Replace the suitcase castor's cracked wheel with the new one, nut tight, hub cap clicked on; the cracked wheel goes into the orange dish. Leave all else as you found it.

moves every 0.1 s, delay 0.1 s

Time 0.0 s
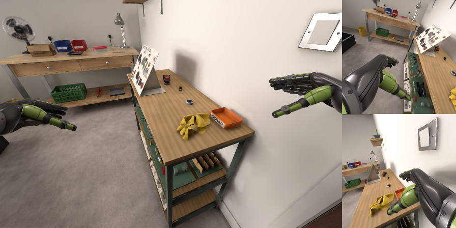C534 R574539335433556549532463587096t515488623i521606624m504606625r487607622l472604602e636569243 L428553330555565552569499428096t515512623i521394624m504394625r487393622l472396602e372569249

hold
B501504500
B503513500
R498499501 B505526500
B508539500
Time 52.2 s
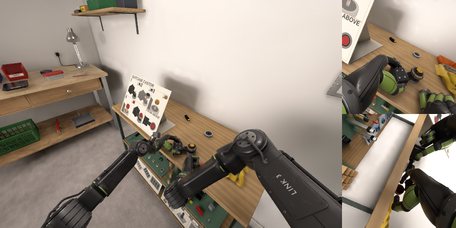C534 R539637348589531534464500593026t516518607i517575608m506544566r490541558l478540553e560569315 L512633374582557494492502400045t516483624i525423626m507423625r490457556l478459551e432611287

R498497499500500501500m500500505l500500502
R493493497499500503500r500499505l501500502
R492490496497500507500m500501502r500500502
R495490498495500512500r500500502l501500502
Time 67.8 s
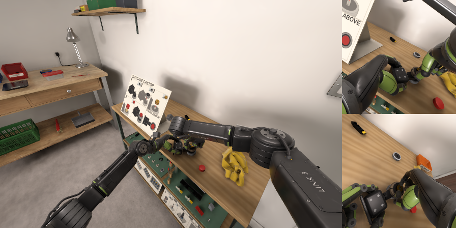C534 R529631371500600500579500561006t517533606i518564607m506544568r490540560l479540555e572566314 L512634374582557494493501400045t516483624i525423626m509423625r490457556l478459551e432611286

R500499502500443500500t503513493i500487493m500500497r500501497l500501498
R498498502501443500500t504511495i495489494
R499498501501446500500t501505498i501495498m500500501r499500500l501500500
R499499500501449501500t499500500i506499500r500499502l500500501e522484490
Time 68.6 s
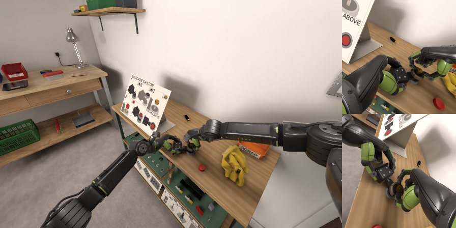C534 R529630372500600500467500594009t515530606i526564607m506544566r490540559l478541553e596554306 L512633374582557494493501400045t516483624i525423626m508423625r490457556l478459551e432611287

R501499499500546500500t501498500i496501500m500500505r500500503l500500502
R500499499500553500500i495501500 Lt500448477
R499500498499557499500t501499500i495501500m500500505r500500504
R499500498499557499500i496501500r499501503l500500502
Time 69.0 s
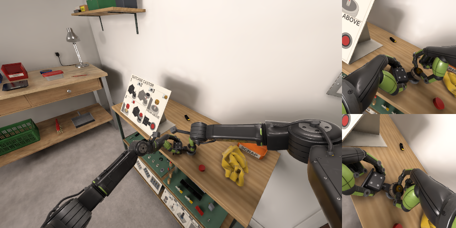C534 R530631372499600500531500595011t516528606i523566608m506543570r491540561l478541555e586556311 L512633374582557494492501400045t516483624i525423626m507423625r490457556l478459551e432611287

R499499498499557499500m500500503r499500503l501498504
R499500498499556499500t501502500i497500500r500500503l501498504
R499500497499552499500t501509497i499492497m500500499r500500501l501499502
R499500498499546500500t500504500i499495500m500500501r500500501l500500501
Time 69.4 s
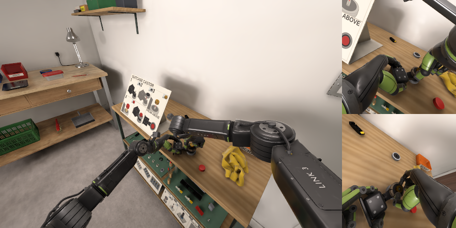C534 R529630371500600500591500541012t517528606i519567608m506543574r490540565l479539558e565562315 L512633374582557494492501400045t516483624i525423626m507423625r490457556l478459551e432611286

R500500499500515500500t501510496i501491496m500500499r500500499l500500499
R501499499500477500500t503517492i503486492m500500497r500500497l500500497
R502499500500454500500t503519489i504483489
R502499501501447500500i504482490m500500497r500500497
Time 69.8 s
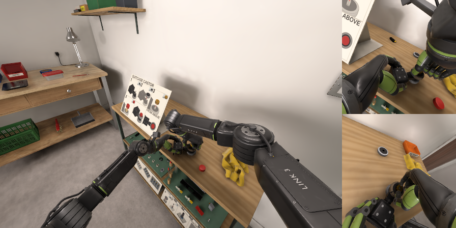C534 R529631371500600500598500521006t518532606i518563607m506543573r490540565l479539558e560563315 L513633374582557494492501400045t516483624i525423626m507423625r490457556l478459551e432611286

R502499501501445500500t502517491i504483491m500500497r500500497l501501498 Lt501448476i496529491m498527490
R501498501501444500500t502515492i503485492m500500497l501501498
R500498501501443500500t502513493i503487493m500500497r500500497l501501498
R500499501500443500500t501511494i502488494m500500497r500500497l500500498 Lt501447475i497530491
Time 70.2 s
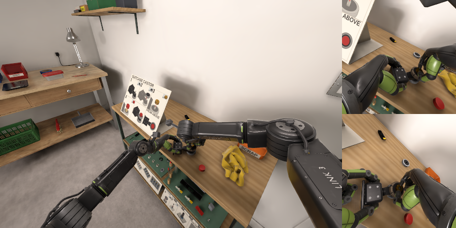C534 R530631371500600500545500590005t518533606i518563607m506543568r490540561l479540555e585556312 L512633374582557495492502400045t516483624i524423625m507423625r490457556l478459551e432611286

R499498501500446500500t500506497i501494497m500500499r500500499l500500499
R498499500501449501500t500500501i500499500m500500502r500500501l500500501e524489489 Le501502497
R497498500501460501500t500498500i500502500e511483494
R498499500500494500500t500497500i499503500
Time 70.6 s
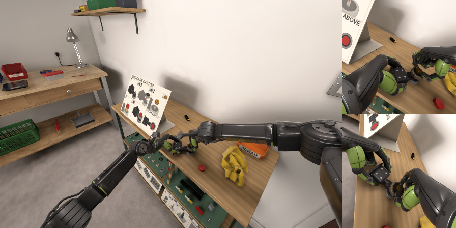C534 R530631372500600500469500595006t517532606i518564608m506543567r490540560l479540554e595551307 L512633374582557495492501400045t516483624i525423626m507423625r490457556l478459551e432611286

R499499499500528500500
R500500499500546500500i500501500
R500499499500553500500t500498500m500500502r500500502l500500502
R500499499500556500500m500500504r500500503l500499503
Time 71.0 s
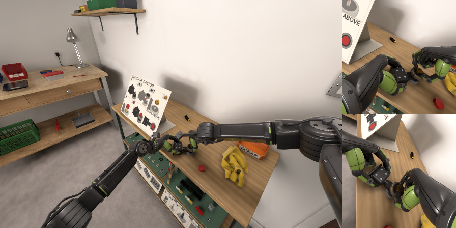C534 R530631372500600499508501600010t517530606i517566608m506544569r490540561l479540555e587554310 L512634374582557495492501400045t516483624i525423626m507423625r490457556l478459551e432611286

R500500499500557499500m500500504r500501503l500498503
R499500499500557499500m500500503r500500502l500499503
R499499498499557499500t500501500i500499500m500500502r500500503
R499499498499555499500t500503499i500497499r500500502
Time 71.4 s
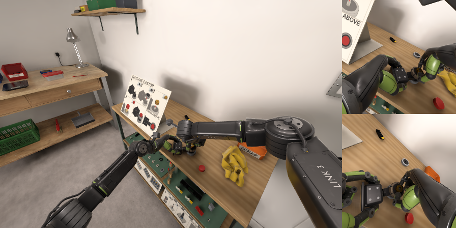C534 R530631372499600500572501569012t517528606i517566608m506543573r490541564l478539558e573557315 L512634374582557495492501400045t516483624i525423626m507423625r490457556l478459551e432611286

R499500497499551499500t501513496i502488495m500500499r500500499l501501499
R499500497499537499500t500500501i500499500m500500499r500500499l501500500
R501499499500500499500t501503499i501497499m500501500
R502499500500467500500t502511495i502489495m500500498r500500499l500500499
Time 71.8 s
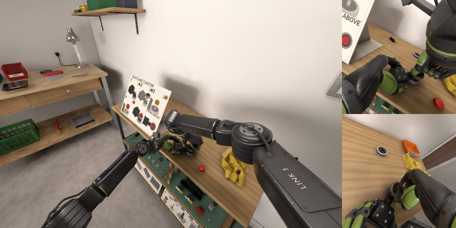C534 R529631371500600500600500506007t517532606i518563607m506543573r490540565l479539558e555563315 L512634374582557494492501400045t516483624i525423626m507423625r490457556l478459551e432611286

R502499500501451500500t503520489i504481489m500500497r500500497l500500497
R502499501501446500500t501518491i503483491
R501498501500444500500t501517491m500500497r500500497l501501498
R500498501500444500500t500515493i502485493m500500497r500500497l501501498
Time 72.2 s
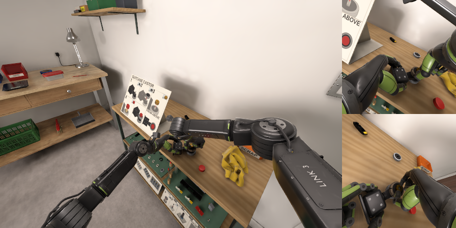C534 R530631371500600500571500570006t518532606i519563607m506543570r490540562l479539556e576556314 L512634374582557495493501400045t516483624i525423626m507423625r490457556l478459551e432611286

R499499501501444501500t501513493i500487493m500500497l501501498
R499499501501445501500t501510495i501490495
R499499501500450501500t500504498i502496498m500500501r500500501l500500501
R498499500500455500500t500499500i503501500m500500502e517487491
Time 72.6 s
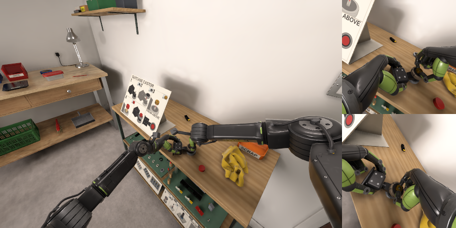C534 R530631372500600500507500600006t518533606i518563608m506544567r491540560l479540554e590553310 L512634374582557495492501400045t516483624i525423626m507423625r490457556l478459551e432611286

R497499500501462500500t500497500i502503500
R498498500501478501500t500496500 Lt501448476i496529491
Rt500497501
Rt500499500i499501500m500500501r500500501l500499501
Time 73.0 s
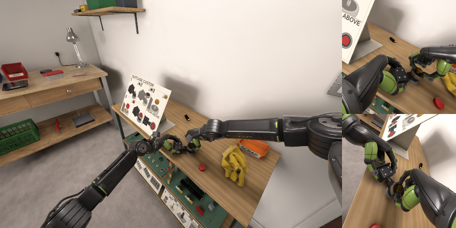C534 R529630372500600500456500590010t518530606i521565608m506543569r491540561l479540555e595549307 L512633374582557494492501400045t516483624i525423625m507423625r490457556l478459551e432611286

Rt500499500i498500500m500500503r500500502l500500502
Ri498500500m500500504l500500502 Lt502447475i496530491
R500499500i498500500m500500504r500500502l500500502
R501499500r500500502l500500502
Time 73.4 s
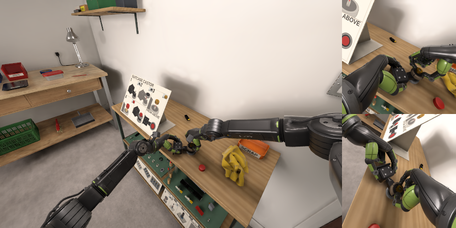C534 R529630372500600500455500589012t518528606i519566608m506543571r491540563l479540557e595549307 L512633374582557495492502400045t516483624i524423625m507423625r490457556l478459551e432611286

hold
Rm500500501r499500502l500500501
hold
Rl500499501
hold
R500500499500511499500e499506501
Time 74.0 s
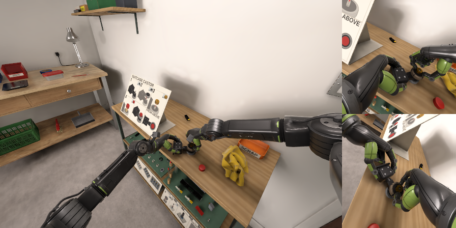C534 R530630372500600500455500589012t518528606i518566608m506543574r490540566l478539559e595549307 L512633374582557495492502400045t516483624i523423625m507423625r490457556l478459551e432611286

R500500499499529499500e495517504
R499500499499542500500
R499499499500550500500
R498499499500555499500
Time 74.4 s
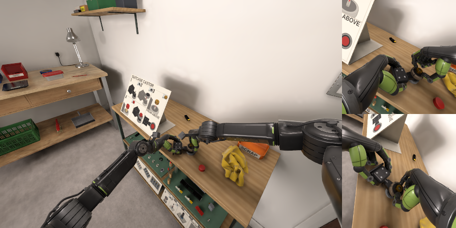C534 R530631372500600499490501599012t518528606i518566608m506543574r490540566l478539560e593554308 L512633374582557495492502400045t516483624i523423625m507423625r490457556l478459551e432611286

R498499499500556499500
R498500498500556499500
R498500498499556499500
R498500497499556499500t500503500i500498500
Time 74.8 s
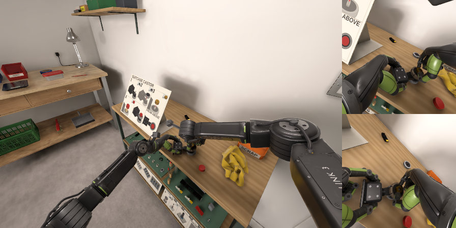C534 R530630372499600501565500576012t518528606i518566608m506543574r490540566l478539560e576558314 L512633374582557495492502400045t516483624i523423625m507423625r490457556l478459551e432611286

R498500497499552499500t500508497i501493497m500500499r500500499l501500499
R499500498499547500500t500504500i500496500m499500500r501500500l501500500
R500500499499521500500t501509496i502492496m500500498r500500499l501500499
R500499499500484499500t503515493i503486492m500500497r500500497l500500497
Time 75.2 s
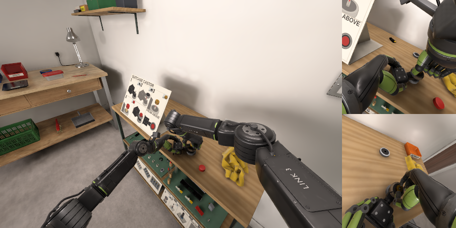C534 R529630371500600500600500509007t517531605i518563607m506543574r490540565l479539559e556564315 L512633374582557495492502400045t516483624i523423625m507423625r490457556l478459551e432611286

R501499500501459500500t503518490i504483489l501500497
R502499501501449500500t502517491i503482490m500500497r500500497
R502499501500446500500t501516492i503483491m500500497r500500497l501501498
R501499500500444500500t501514493i503485492m500500497l500500498 Lt501447475m499528490
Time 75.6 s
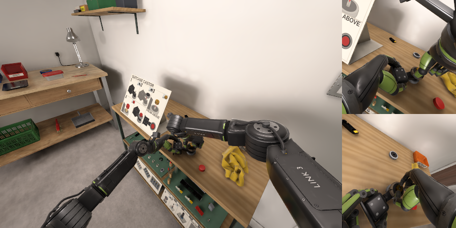C534 R529630371500600500586499551006t518532606i518563607m506543571r490540563l479539556e567560315 L512633374582557495492502400045t516482624i523422625m507423625r490457556l478459551e432611286

R501499500500443500500t501512494i502487493m500500497r500500497l500500498
R500499500500444500500t502510495i500489494m500500497r500501497l500500498
R500499500500445500500t501506497i502493497m500500499r500500499
R500500499500448501500t499502499i501498499m500500501r500500501l500500501
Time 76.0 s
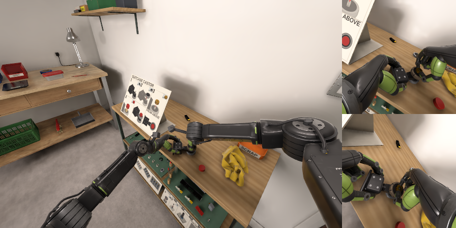C534 R530631372501600500510500599006t518532606i518563608m506543566r490540559l479539554e591554309 L512633374582557495492502400045t516483624i523423625m507423625r490457556l478459551e432611286

R499500499500454501500t499498500i501501500m500500502e515483492 Le502502499
R499500499500484501500t499496501i500503500
R499499500500520500500i501502500
R499500499500542500500t500498500
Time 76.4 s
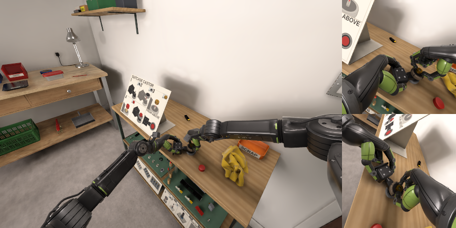C534 R530631371501600500465501594008t517531606i519565608m506543568r490540560l479539555e594550307 L512633374582557494492502400045t516483624i523423625m507423625r490457556l478459551e432611286

R499499500501551500500
R499499500500556500500m500500501r500500501l501500501
R499499500500557500500i499500500m500500502r500500502l500500502
R499499500500557499500t500499500m500500504
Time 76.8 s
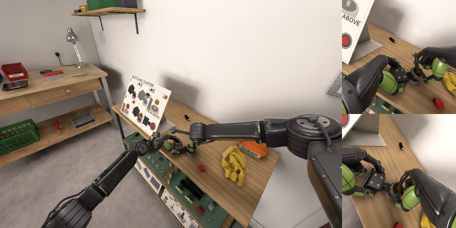C534 R529631371500600500532500595011t517529606i519566608m506543568r490540561l479539555e584553312 L512633374582557494492502400045t516483624i523423625m507423625r490457556l478459551e432611286

R499499499499558499500i498500500m500500504r500500502l500500502
R498499498499556499500t500501500i499498499m500500504r500500504l500500503
R498500498499551499500t501509497i501491496m500500501r500501502l501500501
R499500498499545500500t500502500i500498500m500500502r500500503l500500502
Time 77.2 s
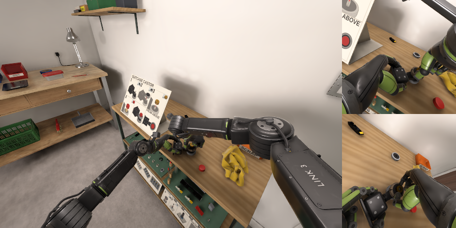C534 R529630372500600501592500540011t517528606i518566608m506543573r490540564l478539558e564559316 L512633374582557494492502400045t516483624i523423625m507423625r490457556l478459551e432611286

R500500498500515500500t501505498i501495498m500501500r500501500
R501499499500478500500t502513494i502488494m500500497r500500498l500500498
R502499500500456500500t503520489i504480488
R502499501500448500500t502518491i504482490m500500497r500500497l501501497
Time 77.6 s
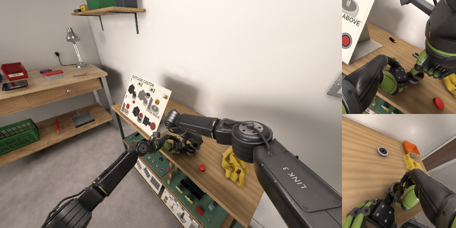C534 R529630371500600500598500520006t518532605i518563607m506544573r490541565l478539559e558561316 L513633374582557494492502400045t516483624i523423625m507423625r490457556l478459551e432611286

R502499501501445500500m500500497r500500497l501501498
R501499500501444500500t502516492i503484492m500500497l501501498
R501499500500444500500t502514493i503486493m500500497r500500497l500500498
R501499500500444500500t502512494i503487493m500500497l500500498
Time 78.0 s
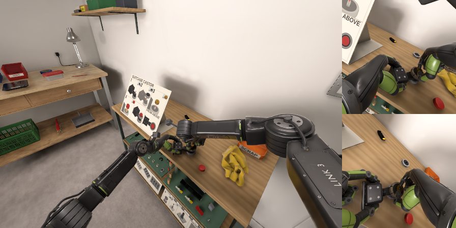C534 R529630372500600500555500584006t517532606i518563607m506544569r491540561l479540555e578554314 L512633374582557495492502400045t516483624i523423625m507423625r490457556l478459551e432611286

R501500500501447500500t501507497i502493497m500500499r500500499l500500499
R500500500501453501500t500501500i500499500m500500501r500500501l500500501e525490488
R499500499500458501500t500498500i499502500m500500502
R499500499500481500500t500496500i499503500e508501496
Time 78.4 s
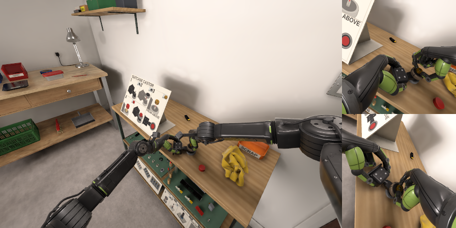C534 R530630372501600500481500598006t517533606i519564608m506543567r491540560l479540554e593550308 L512633374582557495492502400045t516483624i523423625m507423625r490457556l478459551e432611286

R500500500500516500500
R500500500500539500500
R499499501500550500500
R499499500500555500500m500500501r500500501l501500501
